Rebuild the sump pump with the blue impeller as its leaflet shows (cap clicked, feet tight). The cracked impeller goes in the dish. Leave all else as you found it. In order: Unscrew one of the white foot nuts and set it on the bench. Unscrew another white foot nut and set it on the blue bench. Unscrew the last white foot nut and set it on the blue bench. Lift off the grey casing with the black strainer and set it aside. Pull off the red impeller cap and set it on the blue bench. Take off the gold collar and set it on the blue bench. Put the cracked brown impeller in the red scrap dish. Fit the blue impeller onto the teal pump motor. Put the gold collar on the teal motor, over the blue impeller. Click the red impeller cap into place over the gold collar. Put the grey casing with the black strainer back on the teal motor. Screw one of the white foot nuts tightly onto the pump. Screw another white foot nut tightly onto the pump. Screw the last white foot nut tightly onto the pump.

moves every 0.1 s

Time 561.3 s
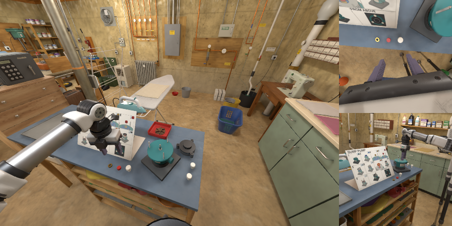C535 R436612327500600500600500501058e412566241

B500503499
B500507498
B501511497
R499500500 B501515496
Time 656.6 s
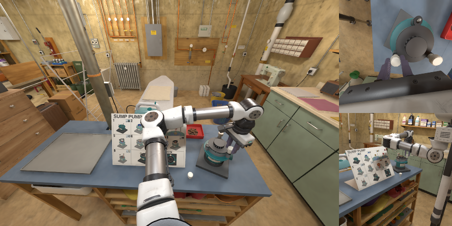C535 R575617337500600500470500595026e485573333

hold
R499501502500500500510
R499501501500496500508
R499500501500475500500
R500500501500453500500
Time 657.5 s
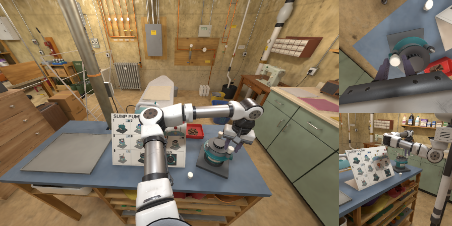C535 R574617337500600500404500529034e484568332

R500500500500440500500
R500500499499441500500
R500500499499441500500
R500500500500441500500
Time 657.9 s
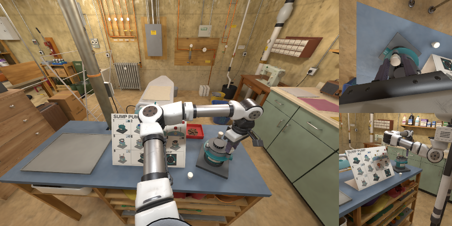C535 R574617337500600500417500445034e484564332

R500500500500441500500
R500500500499441500500
R500500500499441500500
R500500500500441500500
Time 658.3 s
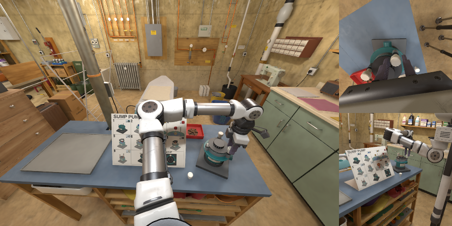C535 R574617337500600500488500401034e484559331

R500499500500441500500
R500499500500441500500
R501500500499441500500
R500500500499441500500e501501500
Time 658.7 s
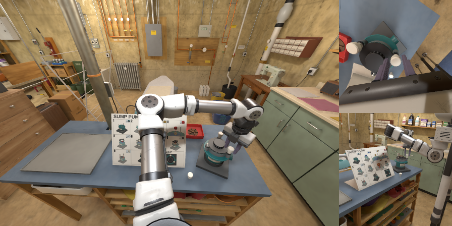C535 R574617337500600500568500426034e484552329

R500500500500441500500e500504501
R500500500500441500500
R500500500500441501500e501499500
R500500499499441501500e500503501
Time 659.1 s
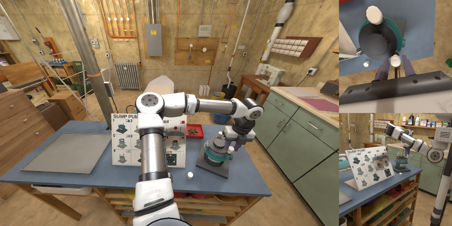C535 R574617337500600500600500504034e484552329

R500500500499441500500e500503501
R500500501500441500484e499503501
R500500500500441500500
R500500500500445500500
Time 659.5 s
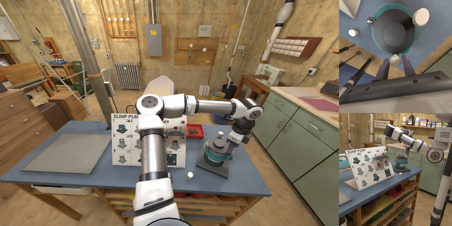C535 R574617337500600500562500579034e484553329

R500500500500465500500
R500500499500491500500
R500500500500522500500
R500501500500546500500
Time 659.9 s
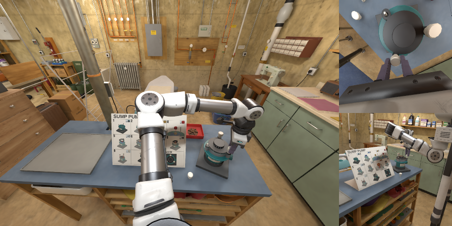C535 R574617337500600500547500588027e484551328

R500501501500558500500e499518506
R500501501500560500500
R500501501500560500500
R500501501501560500490
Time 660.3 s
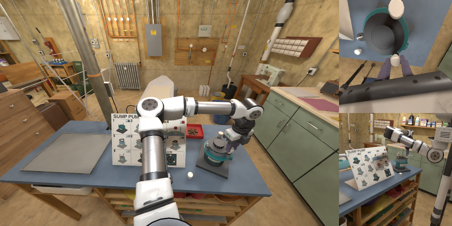C535 R574617337500600500598500522026e484557330

R500501501501560499500
R500501501500560499500
R500501501500559500500
R500501501501559499500e499515503
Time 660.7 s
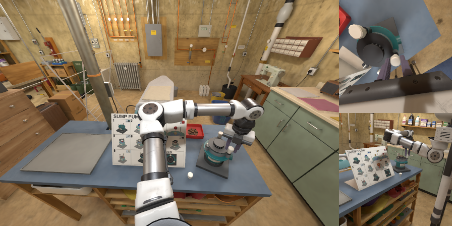C535 R574617337499600500579500439026e485562332

R500501501500560499500
R499501501500560499500
R499501501500560499500
R499502501500560500500
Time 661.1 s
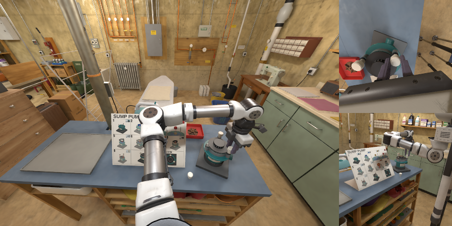C535 R574617337500600500504500400026e484568333

R499502501500560500500
R499502501500559500500
R499502501500559499500
R499502501500560499500
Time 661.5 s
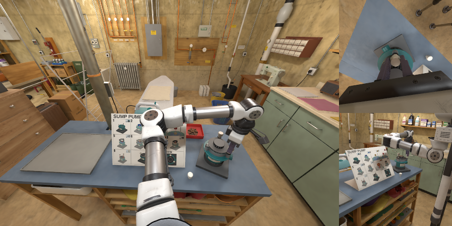C535 R574617337500600500426500433026e485571333

R499502501501560499500e498503500
R499502501501560499500e498495499
R499502501501560500500
R499502501501559500500
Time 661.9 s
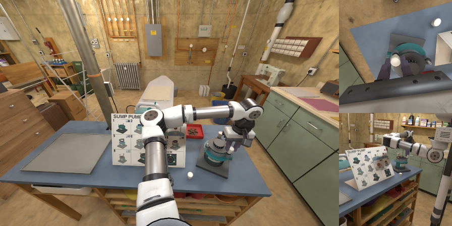C535 R574617337500600500401500514026e485571333

R499502501500559499500
R499502501500560499500
R499502501500560499500
R499502501500556499500
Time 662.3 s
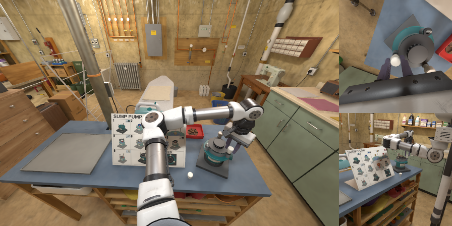C535 R574617337499600500447500585026e486574334

R499502501500535499500
R499502501500513499500
hold
R499502501500500500500
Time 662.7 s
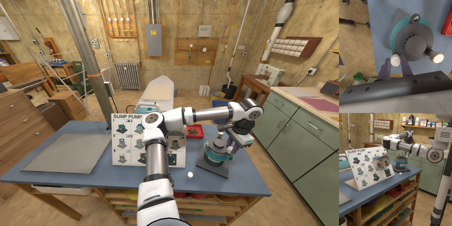C535 R575617337500600500477500597026e486575334

R499502501500500500510
R499502501500499500509
R499501501500495500500
R499501501500475500500
R499501501500453500500
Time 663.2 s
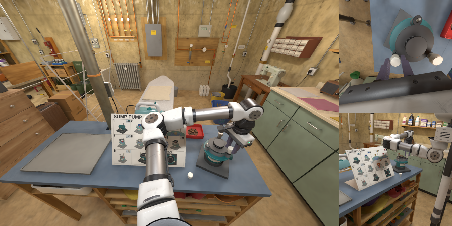C535 R574617337500600500463500593035e485574333

R500500500500442500500
R500500500499440500500
R500500500499441500500
R500500500500441500500e500493499
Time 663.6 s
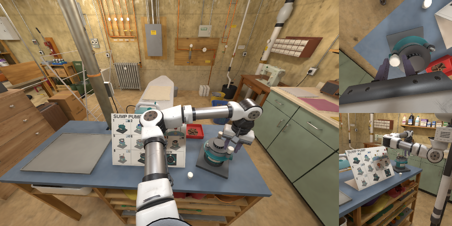C535 R574617337500600500406500533035e485571333

R500499500500440501500
R500499500499440500500
R501500500499440500500
R500500500500441500500
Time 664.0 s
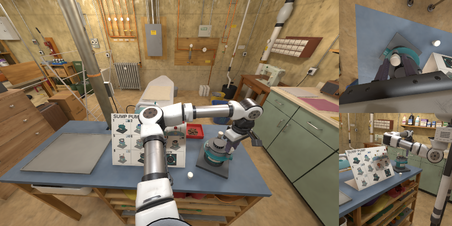C535 R574617337500600500414500449035e484567332

R500500500500441500500e498491498
R500500499500440500500
R500500500500440500500
R500500500500440500500
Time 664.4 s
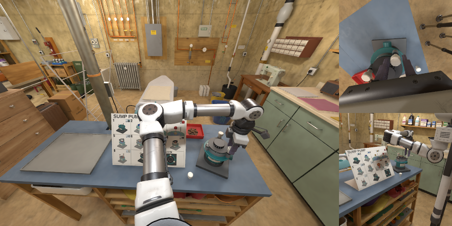C535 R574617337500600500484500401035e484562331

R500500500499440500500
R500500500499441500500e501491498
R500499500500441500500
R501500500500440500500
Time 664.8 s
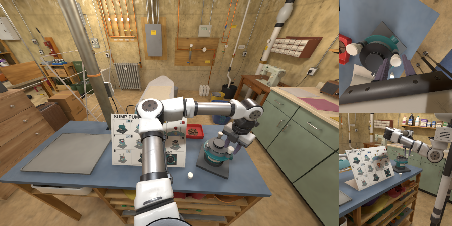C535 R574617337500600500565500424035e484557330

R500500500500440500500
R500500500499441500500
R500499500499441500500e501500500
R500500500500440500500
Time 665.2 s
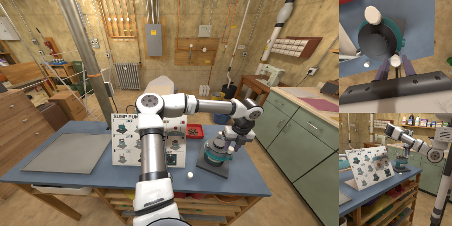C535 R574617337500600500600500502035e484553329

R500500500500440501500e501496499
R500500500500440501483e501502501
R501500499499441500500
R500500500500445500500e500493497
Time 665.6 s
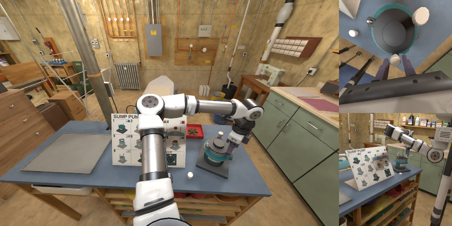C535 R574617337500600500563500578030e484552329

R500500500500464500500
R500500501500490500500
R500500501500522500500
R500500501500547500500
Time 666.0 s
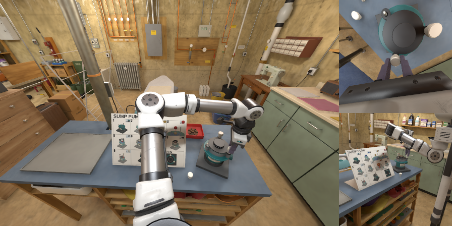C535 R574617337500600500548500588026e485552328

R500500501501558500500
R500500501501560500500
R500500501501560499500
R500500501501560499500
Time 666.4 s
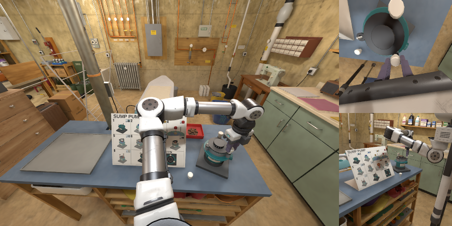C535 R574617336499600500598501522026e484557330

R500500501500561499500
R500501501500560499500
R500501501500560499500
R500501501500560499500
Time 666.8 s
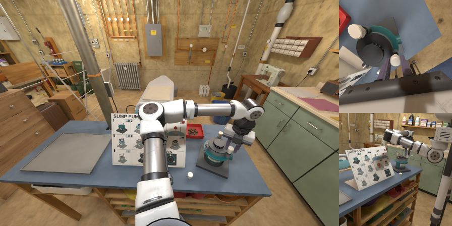C535 R574617337499600500579501438026e485562332

R500501501500560499500
R500501501500559498500
R500501501500559498500e500517503
R500501501500560499500
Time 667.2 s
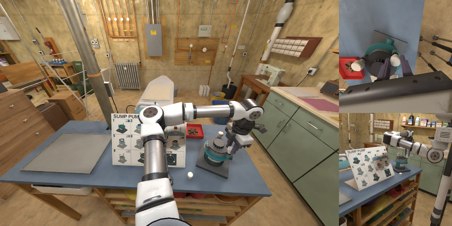C535 R574617337500600500504500400026e485568333

R500501501500560500500
R500501501500560500500
R500501501500560499500
R500501501500560499500
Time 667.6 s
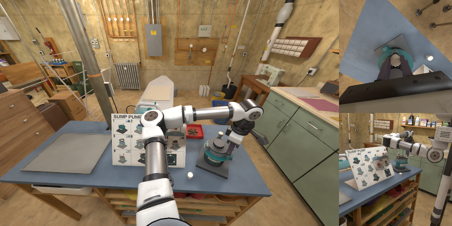C535 R574618337500600500425500434026e485572333

R500501501500560500500e500501500
R500501501500560500500e498494499
R500501501500559499500
R499502501500559499500
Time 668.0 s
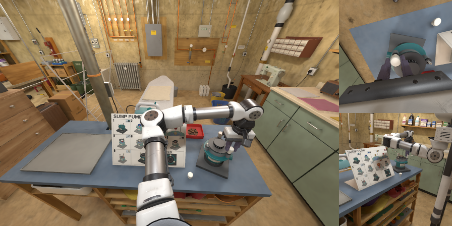C535 R574617337500600500401500515026e485571333

R499502501500560499500
R499502501500560499500
R499502501500560499500
R499502501500556499500
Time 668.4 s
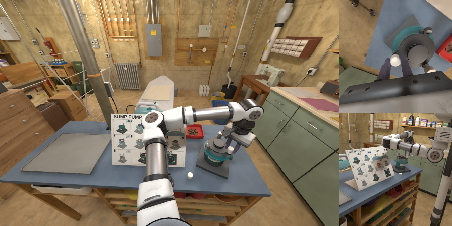C535 R575617337500600500448500585026e486574334

R499502501500535499500
R499502501500513500500
R499502501500502500500
hold
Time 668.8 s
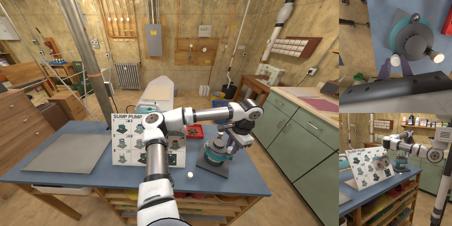C535 R575617337500600500477500597026e486575334

R499502501500499500510
R499501501500499500508
R499501501500496500500
R499500501500476500500
R499500500500453500500
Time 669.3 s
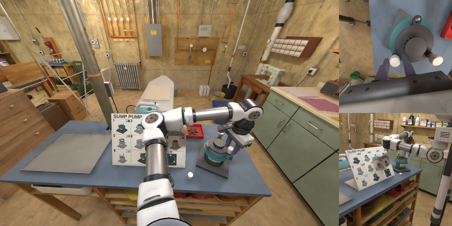C535 R574618337500600500464500593034e486575333

R500500499500442500500
R500500500500440500500
R500499500499440500500
R500500500499441500500
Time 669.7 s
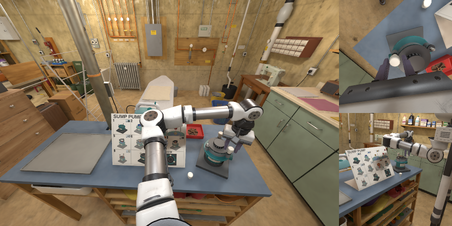C535 R574617337500600500406500533034e485571333

R501500500500441500500e500493499
R501500500500440500500
R500500499499440500500
R500500500499440500500
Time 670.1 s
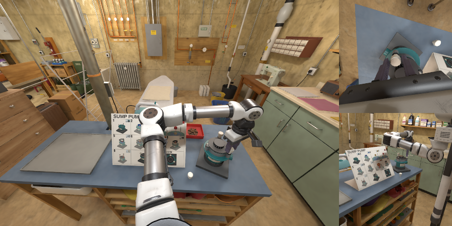C535 R574617337500600500414500449034e484567332

R500500500500440500500
R500499500500441500500
R500499500500441500500e500491498
R500500500499440500500
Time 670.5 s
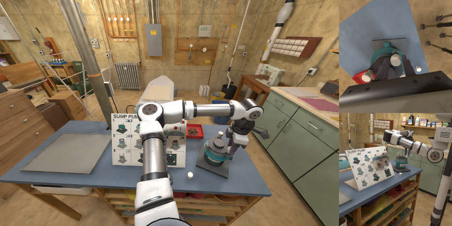C535 R574617337500600500484500401034e484562331

R500500500499440500500
R500500500500440500500
R500500500500441501500
R500500500499441500500
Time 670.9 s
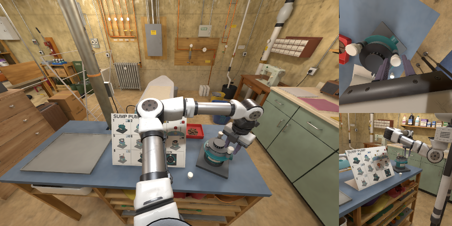C535 R574617337500600500565500424034e484557330

R500500500500440500500
R500500500500440500500e501487496
R501499500500441500500e501502501
R500499500499441500500
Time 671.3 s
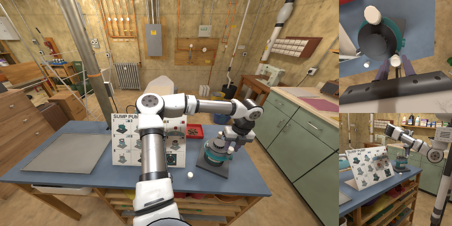C535 R574617337500600500600500501034e484553329

R500500500499440500500e501495498
R500500500500440501484e500502501
R500500499500440501500
R500501500500444500500
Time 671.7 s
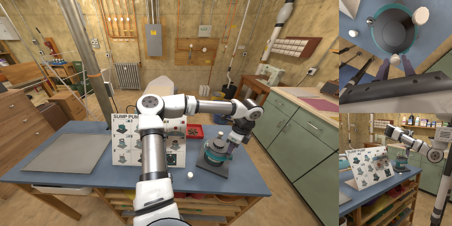C535 R574617337500600500563500578034e485553329

R500500500500465500500
R500500500500491500500e500501500
R501500500500522500500
R500500500500546500500
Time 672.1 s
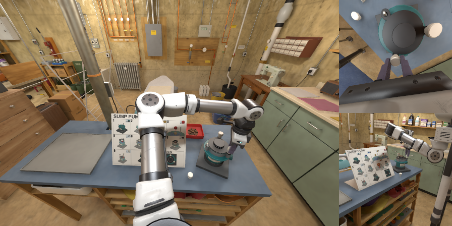C535 R574617337500600500548500588026e485551328

R500500500500558500500
R500500501500560500490
R500500501500560500500
R500500501500560499500
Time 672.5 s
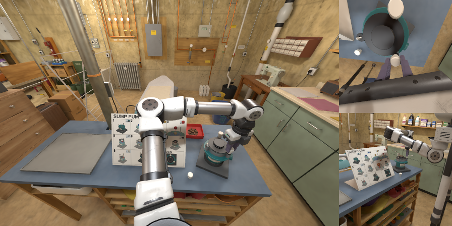C535 R574617337500600500598500521026e484558330

R500501501500559499500
R500501501500559499500
R500501501500560499500
R500501501500560499500
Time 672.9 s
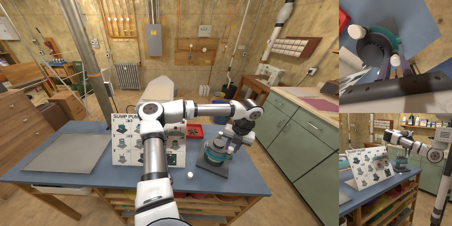C535 R574617337499600500579501438026e485563332

R500501501500560499500e499516503
R500501501500560499500
R500501501500559499500
R500501501500559499500
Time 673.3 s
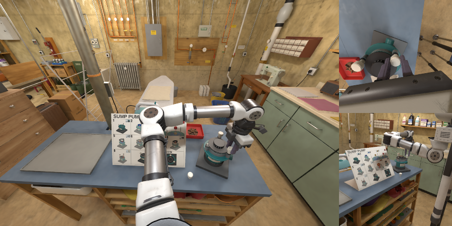C535 R574617337499600500503500400026e485568333

R500501501500560499500
R500501501500560499500
R500501501500560499500
R500501501500560500500
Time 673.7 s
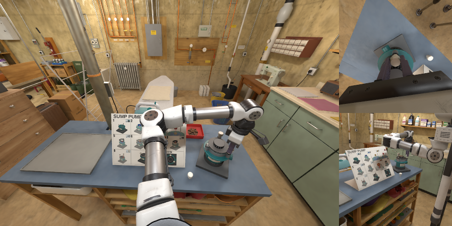C535 R574617337500600500425500434026e485571333

R500502501500560500500
R500501501500559499500e497495499
R500502501500559499500
R499502501500560499500
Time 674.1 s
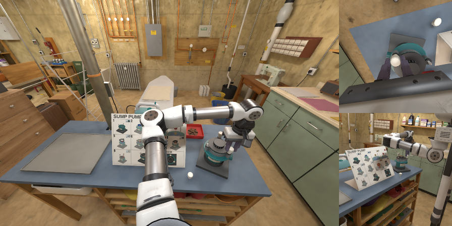C535 R574618337500600500401500514026e485571333

R499502501500560499500
R499502501500560499500
R500502501500560499500
R499502501500556499500
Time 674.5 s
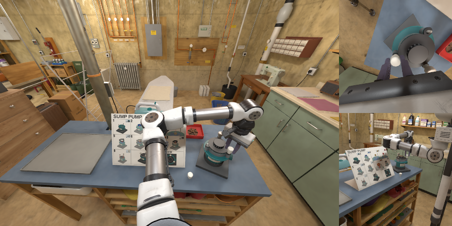C535 R575618337499600500448500586026e486574334

R499502501500535499500
R499502501500513499500
hold
hold
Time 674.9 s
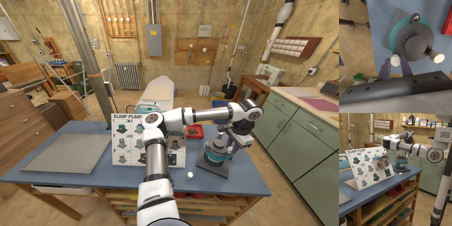C535 R575618337500600500478500597026e485575334

R499501501500499500510
R499501501500496500509
R499501501500477500500
R499500501499456500500
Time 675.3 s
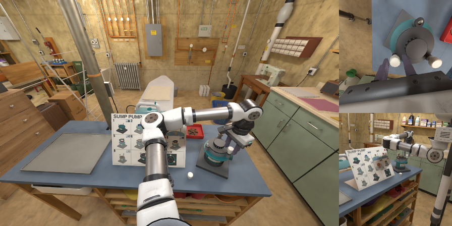C535 R574618337500600500457500590036e485574333

R500500500499446500500
R501500499500445500500
R500500499500445501500
R500500500499445500500e499494499
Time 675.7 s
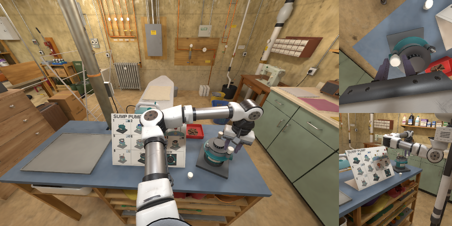C535 R574618337500600500405500531035e485571333

R500500500500444500500
R500500500500444500500
R501499500500445500500
R500500500499445500500e500494499
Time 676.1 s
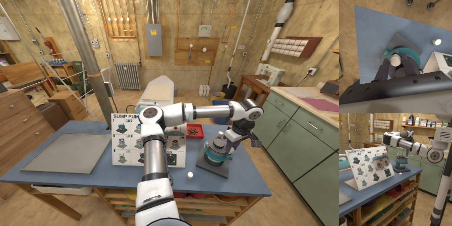C535 R574617337500600500412500452035e484567332

R500500500499445500500
R500500500500445500500
R500499500500444500500
R500500500500444500500
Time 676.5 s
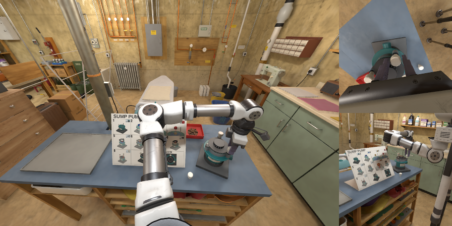C535 R574618337500600500475500403035e484563332

R500500500500445500500
R500500500499445500500
R500500500499445500500e500491498
R500500500500444500500
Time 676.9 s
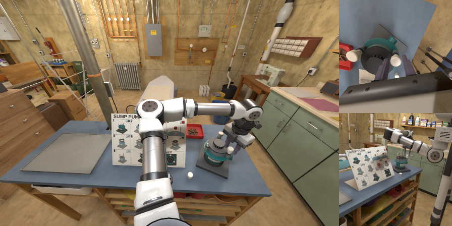C535 R574618337500600500552500415035e484559331

R501500499500444500500
R500500500500445500500
R500499500500445500500
R500499500499445500500e501491497
